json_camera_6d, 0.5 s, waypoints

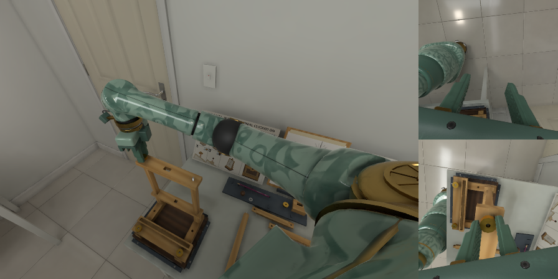R -219 52 553, 0 75 67, 7 -67 74, 23. L -515 327 231, 1 75 66, -71 -46 53, 54. Base. Head -35 42. Camera 766, 0 -74 -67
{"right": {"position": [-0.219, 0.052, 0.553], "rotation": [-0.998, -0.047, 0.051, 0.070, -0.665, 0.744], "gripper": 0.023}, "left": {"position": [-0.515, 0.327, 0.231], "rotation": [-0.704, 0.475, -0.528, -0.710, -0.464, 0.529], "gripper": 0.054}, "base": [0.000, 0.000, 0.000], "head": [-0.610, 0.733]}

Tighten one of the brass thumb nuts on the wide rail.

{"right": {"position": [-0.219, 0.051, 0.553], "rotation": [-0.360, -0.616, 0.701, 0.933, -0.245, 0.264], "gripper": 0.000}, "left": {"position": [-0.515, 0.327, 0.231], "rotation": [-0.704, 0.475, -0.529, -0.710, -0.464, 0.529], "gripper": 0.054}, "base": [0.000, 0.000, 0.000], "head": [-0.609, 0.733]}
